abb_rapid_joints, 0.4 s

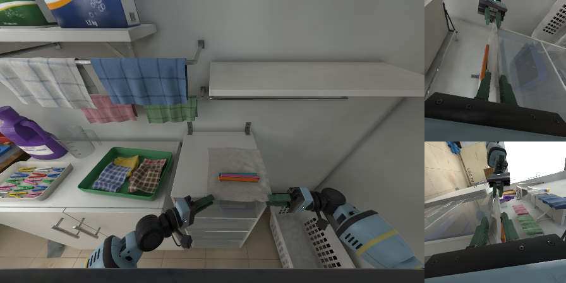R joints 22 45 -21 91 134 -72 -10, 386 -213 885, 4 100 -5, 0 5 100, 29. L joints 16 29 -39 119 50 -22 62, 385 10 886, 53 -82 -20, -12 16 -98, 19. Torso joints 472. Base. Head 0 43. Camera 152 0 1397, 73 0 -68, 0 -100 0
T_ROB_R: MoveAbsJ [22.1,45.2,-21.3,90.7,134.3,-71.9,-9.8], vmax, fine, tool0;
T_ROB_R: g_MoveTo 28.8;
T_ROB_L: MoveAbsJ [16.3,29.0,-39.1,119.2,49.6,-22.2,62.4], vmax, fine, tool0;
T_ROB_L: g_MoveTo 19.0;
Set_torso [471.8];
Set_base [0.0,0.0,0.0];
Set_head [0.0,42.9];

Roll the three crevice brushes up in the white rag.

T_ROB_R: MoveAbsJ [22.1,45.2,-21.2,90.7,134.3,-71.9,-10.2], vmax, fine, tool0;
T_ROB_R: g_MoveTo 13.7;
T_ROB_L: g_MoveTo 10.0;
Set_base [0.0,0.1,0.0];
Set_head [-0.1,42.9];
